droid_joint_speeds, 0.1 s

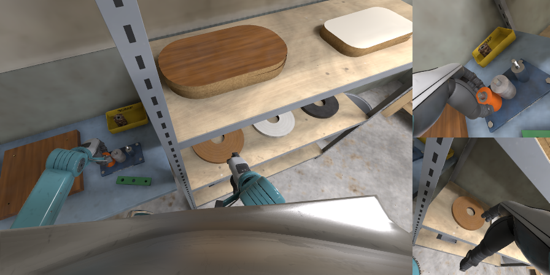R joints -21 12 -36 131 -26 -74 36, 261 -109 127, 0 0 -100, 100 0 0, 96, tips 15 -12 123, 21 106 124, 4 106 125. L joints -5 28 -7 97 8 -55 33, 408 360 55, -1 -1 -100, -96 -29 1, 35, tips 14 -19 124, 20 -69 125, 3 -68 125. Torso joints 462. Base. Camera 93 -6 702, 49 -4 -87, -9 -100 0

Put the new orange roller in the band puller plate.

[-0.01, 0.00, 0.00, 0.01, 0.00, 0.00, 0.00, 0.00, 0.000, 0.000, 0.000, 0.000, 0.000, 0.000, 0.000, 0.000, 0.000, -0.01, 0.00, 0.00, 0.01, 0.00, 0.00, 0.00, 0.68, -0.028, 0.331, 0.100, 0.004, -0.223, 0.077, -0.006, -0.101, 0.037, -0.001, 0.000, 0.000, 0.00]
